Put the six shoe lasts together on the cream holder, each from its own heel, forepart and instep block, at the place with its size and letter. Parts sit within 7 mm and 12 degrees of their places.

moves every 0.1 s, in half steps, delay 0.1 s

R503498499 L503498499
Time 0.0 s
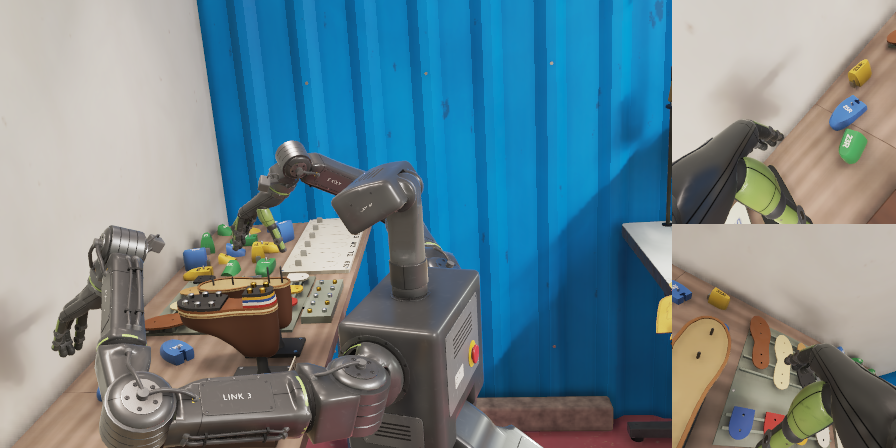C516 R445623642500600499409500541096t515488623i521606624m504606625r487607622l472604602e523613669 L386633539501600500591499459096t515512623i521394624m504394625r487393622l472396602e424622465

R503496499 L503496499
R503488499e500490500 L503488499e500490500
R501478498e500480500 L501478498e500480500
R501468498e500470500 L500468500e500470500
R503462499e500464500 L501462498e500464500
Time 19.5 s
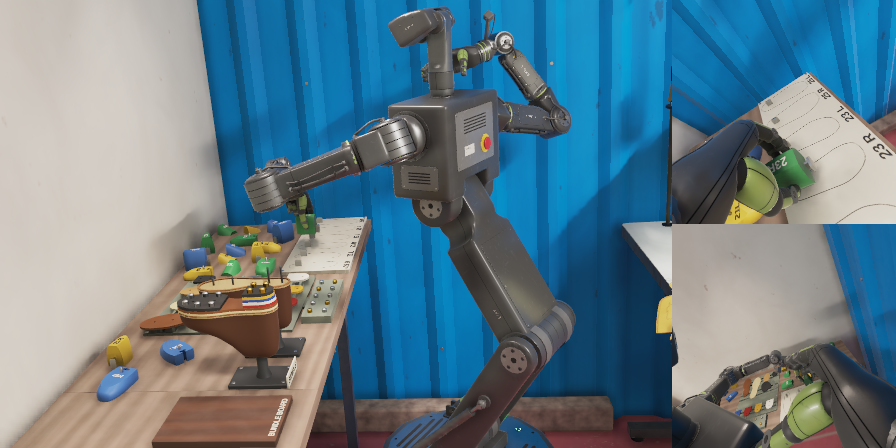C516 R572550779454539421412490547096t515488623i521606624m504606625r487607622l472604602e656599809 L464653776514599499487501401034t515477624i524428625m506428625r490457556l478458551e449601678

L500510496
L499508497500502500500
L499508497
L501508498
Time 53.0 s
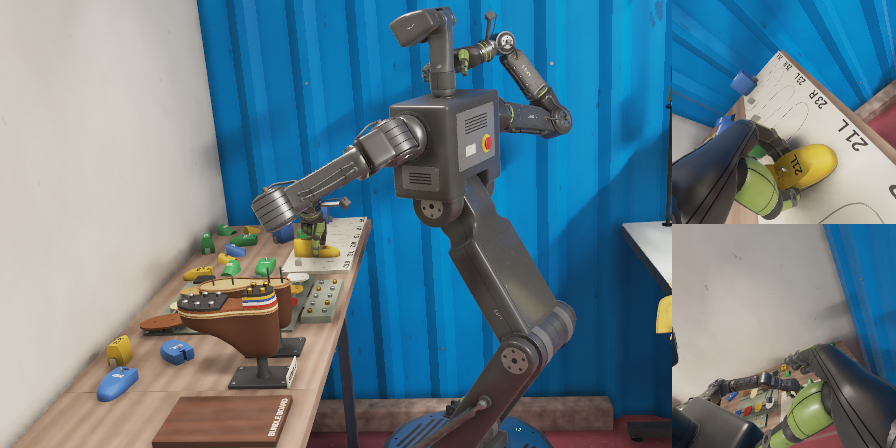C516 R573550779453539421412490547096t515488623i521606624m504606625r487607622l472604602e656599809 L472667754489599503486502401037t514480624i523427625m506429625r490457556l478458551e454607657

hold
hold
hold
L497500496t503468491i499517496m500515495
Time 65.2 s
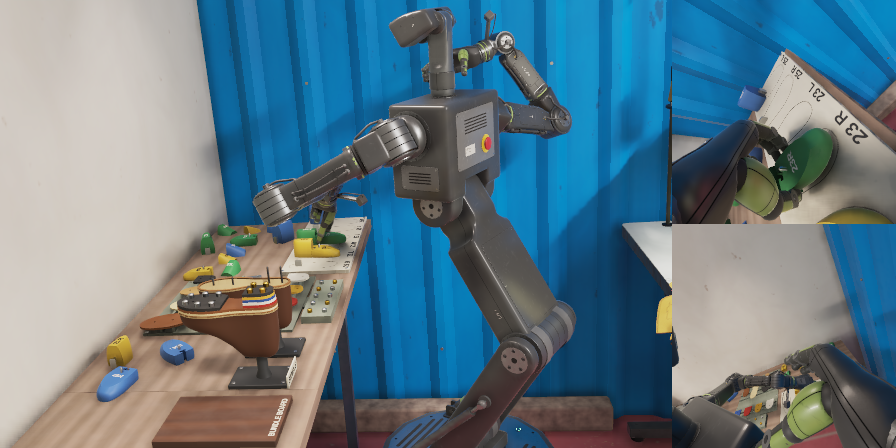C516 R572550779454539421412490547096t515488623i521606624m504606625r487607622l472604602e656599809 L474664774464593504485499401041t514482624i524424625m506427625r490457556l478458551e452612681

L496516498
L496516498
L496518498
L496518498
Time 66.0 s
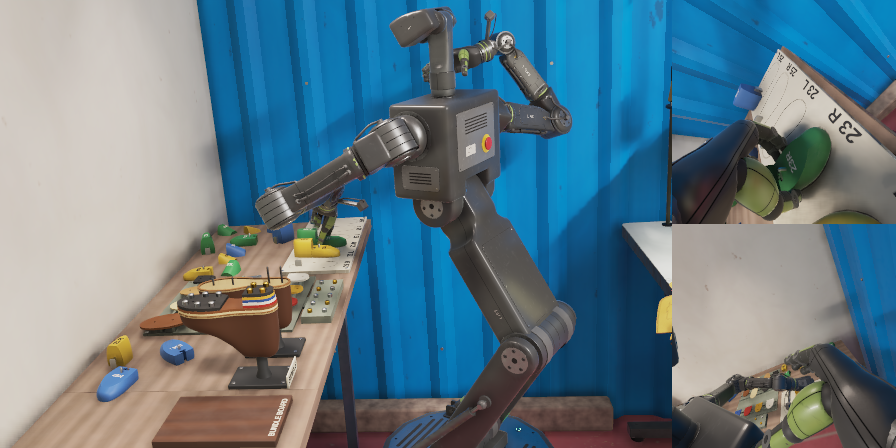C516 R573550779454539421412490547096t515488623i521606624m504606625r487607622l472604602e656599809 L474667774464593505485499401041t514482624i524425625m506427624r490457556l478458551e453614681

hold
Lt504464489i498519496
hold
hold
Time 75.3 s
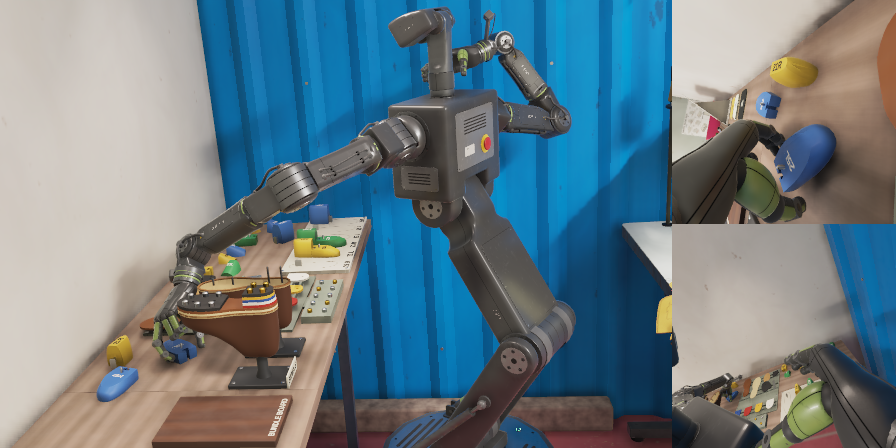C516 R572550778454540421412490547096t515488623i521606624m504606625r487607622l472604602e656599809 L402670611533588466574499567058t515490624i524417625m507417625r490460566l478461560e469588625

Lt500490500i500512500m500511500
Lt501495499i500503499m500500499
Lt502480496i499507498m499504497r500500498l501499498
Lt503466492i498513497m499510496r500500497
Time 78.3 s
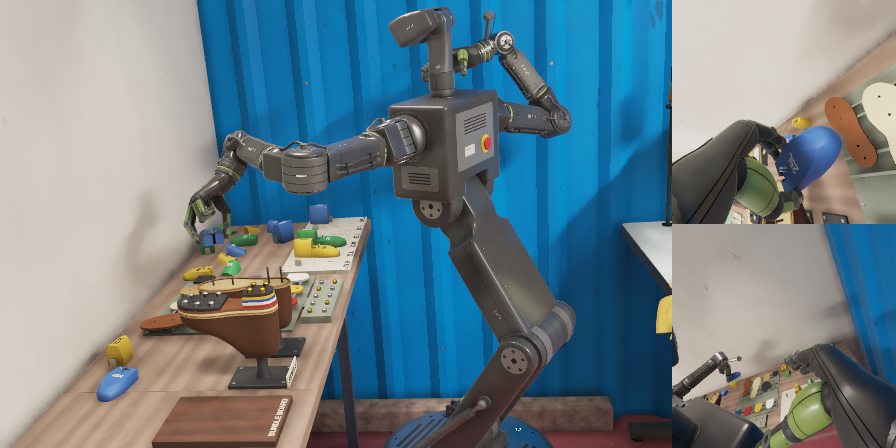C516 R572550779454540421412490547096t515488623i521606624m504606625r487607622l472604602e656599809 L418620655512588453597500524045t515484624i524422626m506426625r490458556l478458551e476578618

L537510604503534499500
L537510604502532501500
L539510605500532500500
L539512605501532498500e451524562
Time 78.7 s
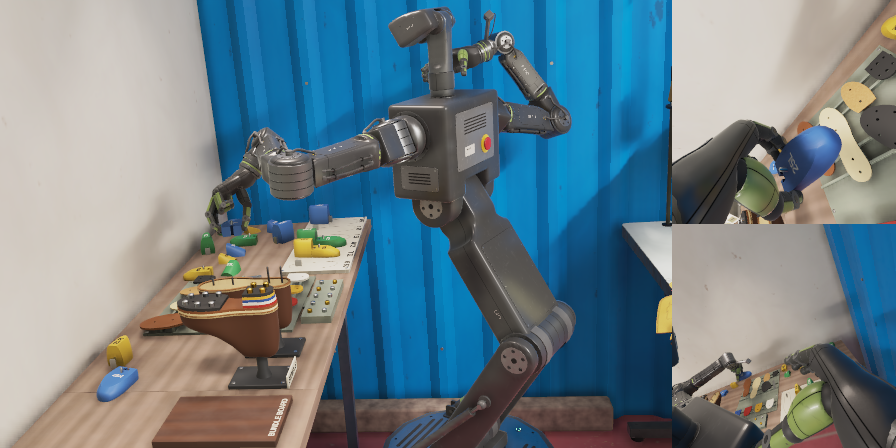C516 R572550779454540421412490547096t515488623i521606624m504606625r487607622l472604602e656599809 L426622678500588452600500499045t515484624i524422626m506426625r490458556l478458551e467582626

L538512602501532498500e453520566
L538510602500534500500
L538510602500534500500
L539510600501532498500
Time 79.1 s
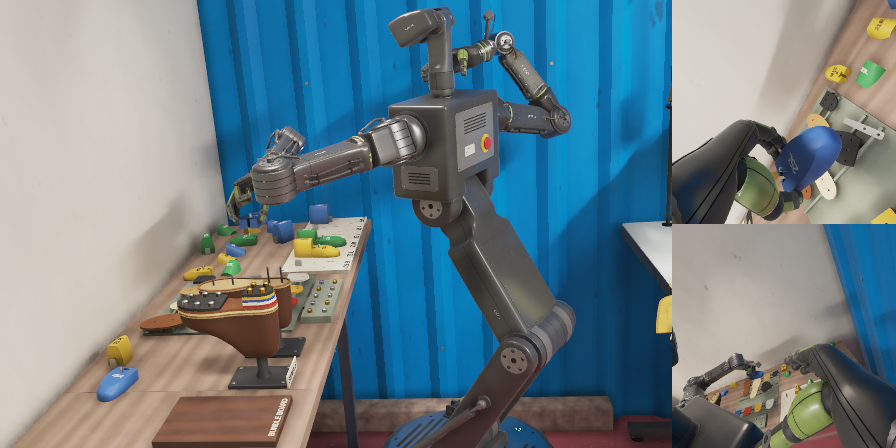C516 R572550779454539421412490547096t515488623i521606624m504606625r487607622l472604602e656599809 L434625700488588454596499474045t515484624i524422626m506426625r490458556l478458551e457588640

L539510600501532498500e467510584
L538510602502534501500e470488586
L540510603502534501500e473472585
L539510600501532498500e479474586
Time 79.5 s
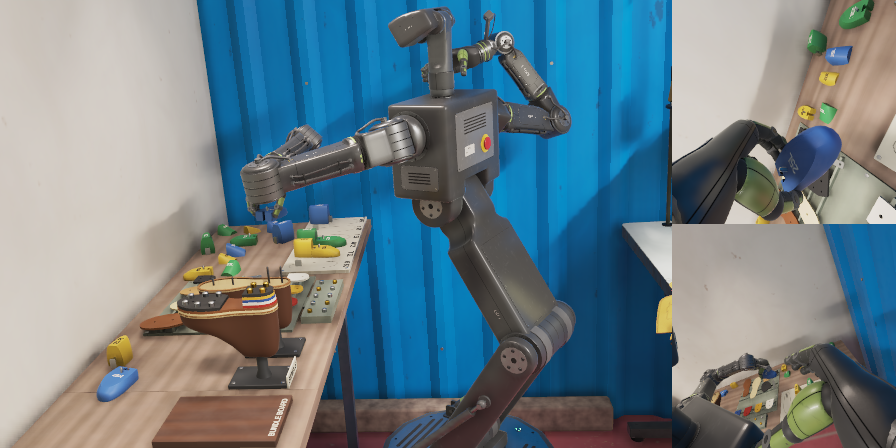C516 R572550779454539421412490547096t515488623i521606624m504606625r487607622l472604602e656599809 L442627723477588458587499451045t515484624i524422626m506426625r490458556l478458551e449590659

L538510598501532498500e488492586
L538510598502534501500e494504582
L540510599502534501500e498508580
L540510599501534498500e504508581
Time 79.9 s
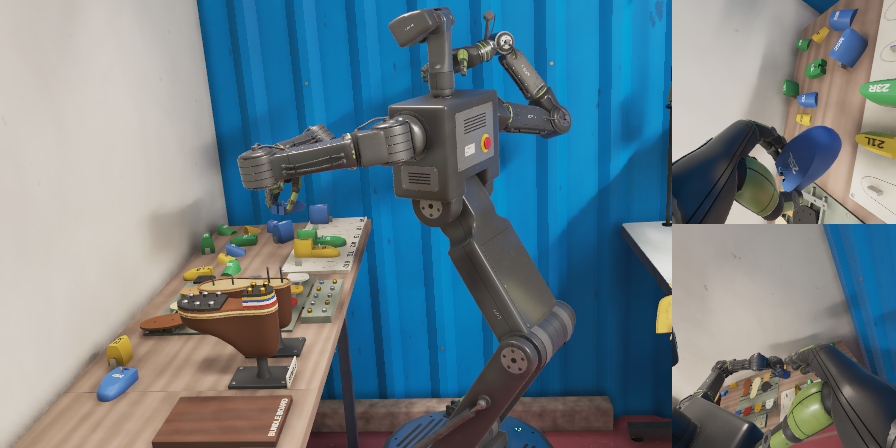C516 R572550779454539421412490547096t515488623i521606624m504606625r487607622l472604602e656599809 L450630745468588465572499431045t515484624i524422626m506426625r490458556l478458551e446587678

L538510598501534498500e506504572
L538508598503534499500e512502573
L538508598503532499500e514504570
L536510597500532500500
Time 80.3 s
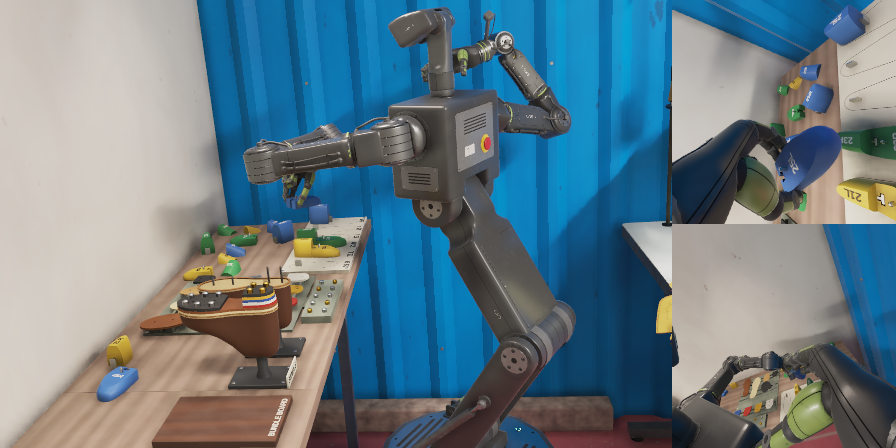C516 R572550779454539421412490547096t515488623i521606624m504606625r487607622l472604602e656599809 L458633768460588474552499415045t515484624i524422626m506426625r490458556l478458551e447588695

L536510597500534500500
L536510597503534499500e524518559
L536510597503534499500t502464489i497522495m500515496r500499500
L536508597503534499500
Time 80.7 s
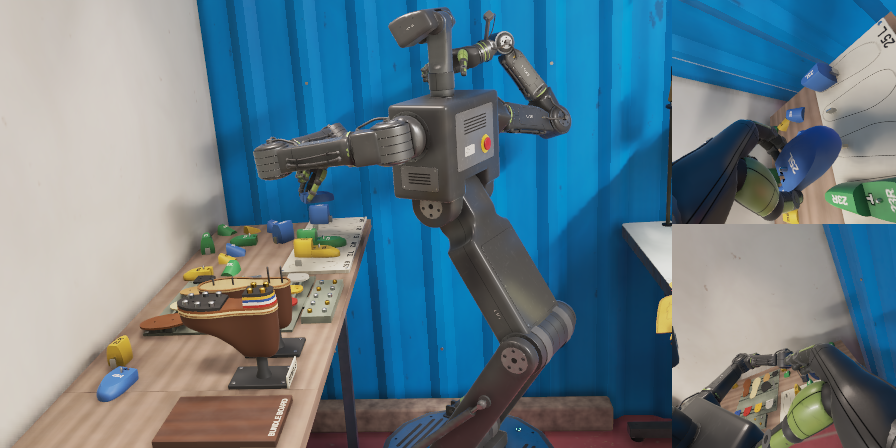C516 R572550779454539421412490547096t515488623i521606624m504606625r487607622l472604602e656599810 L466635790455588484530498405045t515484624i524422626m506426625r490458556l478458551e452590710

L536508597503534499500
L537510595501534498500
L535514594501534498500e538500557
L533522590503534499500
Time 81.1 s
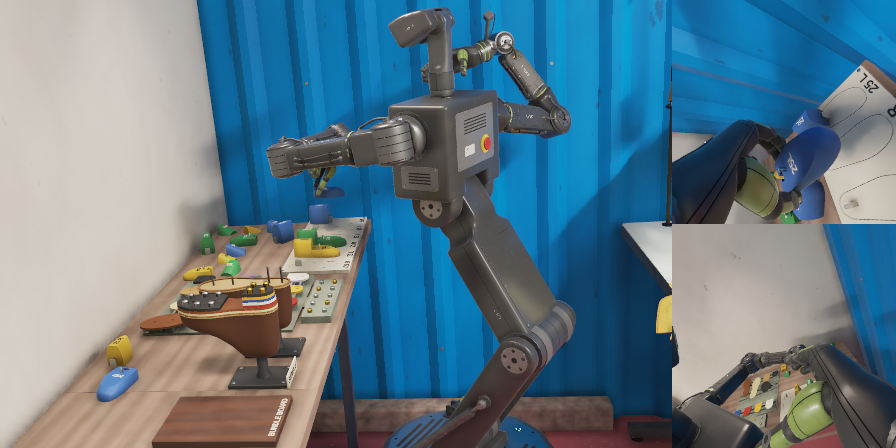C516 R572550779454539421412490547096t515488623i521606624m504606625r487607622l472604602e656599810 L474638812453588496505498400045t514483624i523422626m506425625r490457556l478458551e459592723

L531534585503534499500
L525556571502528501500
L519572555502518501500
L512574530501510498500
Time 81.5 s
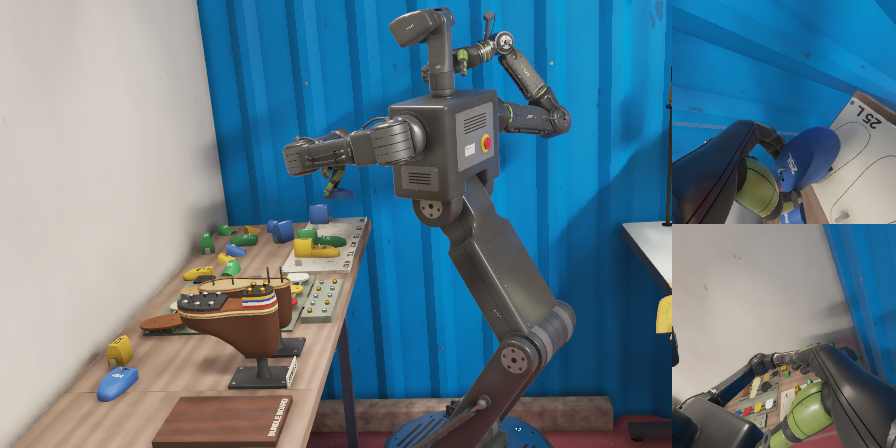C516 R572550779454539421412490547096t515488623i521606624m504606625r487607622l472604602e656599810 L481646832454588507481498402045t514483624i523422626m506425625r490457556l478458551e469595735

L504564511t505465489m500516495
L497538501
hold
hold
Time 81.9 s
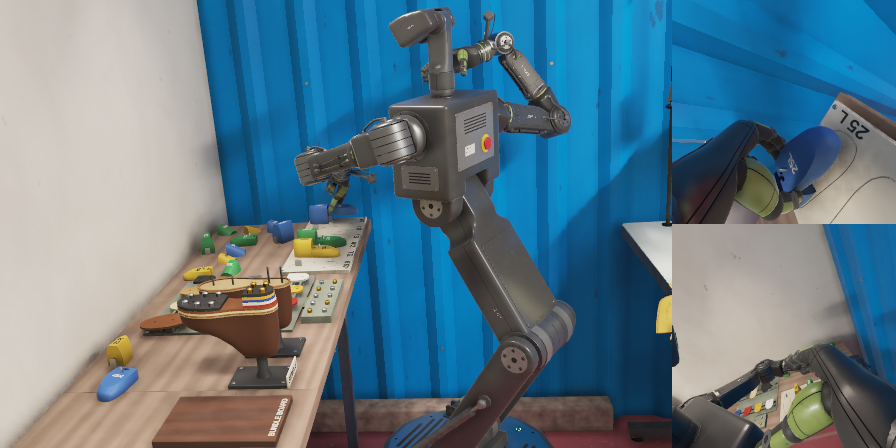C516 R572550779454539421412490547096t515488623i521606624m504606625r487607622l472604602e656599810 L483660837455589510477498403045t515484624i523422626m507425625r490457556l478458551e475602738

hold
hold
hold
L501498494
hold
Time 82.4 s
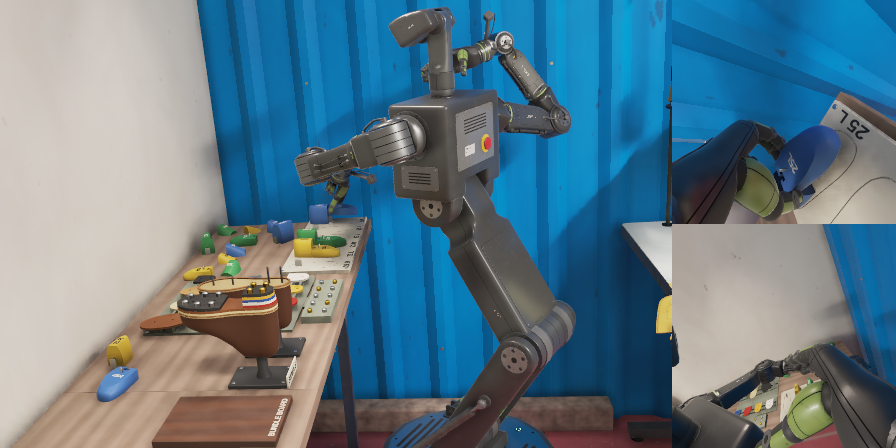C516 R572550779454539421412490547096t515488623i521606624m504606625r487607622l472604602e656599810 L483660837455589510477499403045t515484624i523422626m507425625r490457556l478458551e475602738

L501498494
hold
hold
L499496497
L496498498
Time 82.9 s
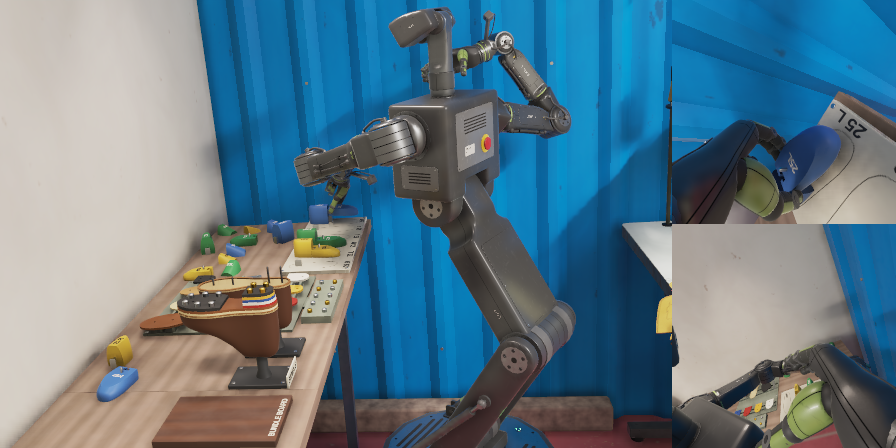C516 R572550779454539421412490547096t515488623i521606624m504606625r487607622l472604602e656599810 L483660836455589510477499403045t515484624i523422626m507425625r490457556l478458551e474603737

L495502497500500496500
L493506496
L492506498500500496500
L496508498
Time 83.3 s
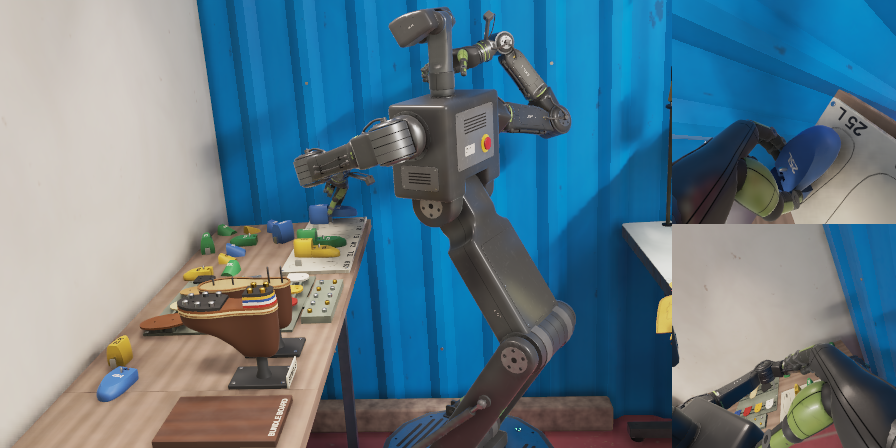C516 R572550779454539421412490547096t515488623i521606624m504606625r487607622l472604602e656599810 L482661836457590510477499403045t515484624i523422626m507425625r490457556l478458551e474603737

L499508497
L499512497
L499512497t502464490
L497514496
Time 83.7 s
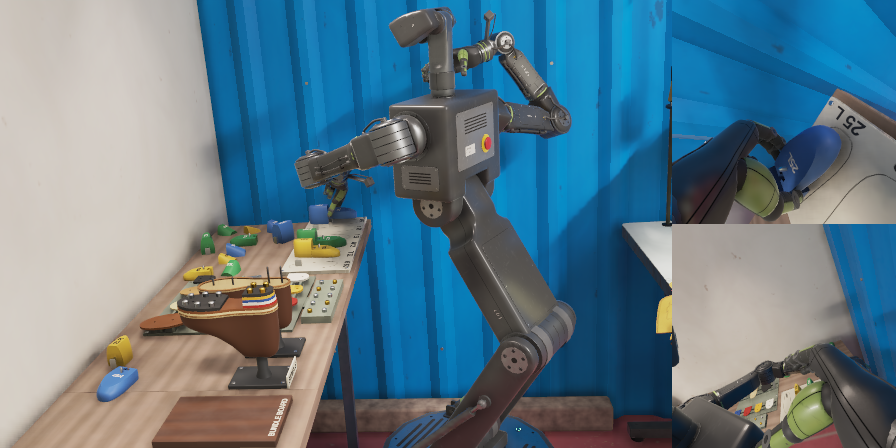C516 R572550779454539421412490547096t515488623i521606624m504606625r487607622l472604602e656599810 L482663837457590510476500403045t515484624i523422626m507425625r490457556l478458551e474604737

L497514496
L497516496
L497516496e504500504
L496516496
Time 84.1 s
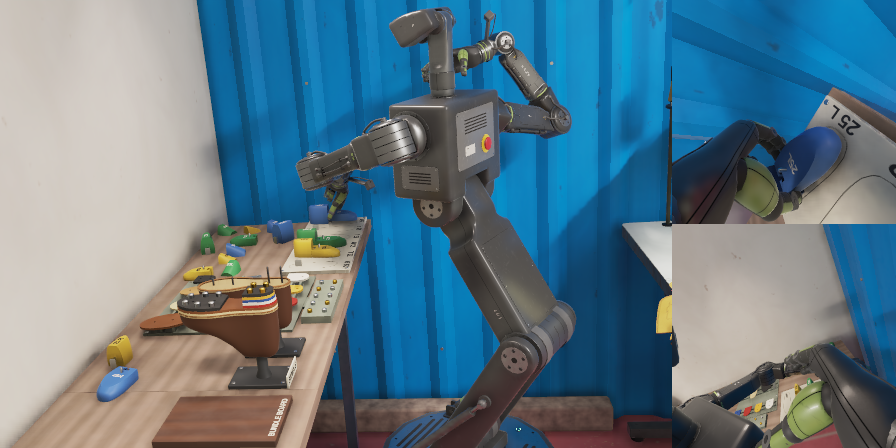C516 R572550779454539421412490547096t515488623i521606624m504606625r487607622l472604602e656599810 L482665837457590510477500403045t514484624i523423626m507425625r490457556l478458551e475605737

L496514496
L496516496
L497516496
L497516496
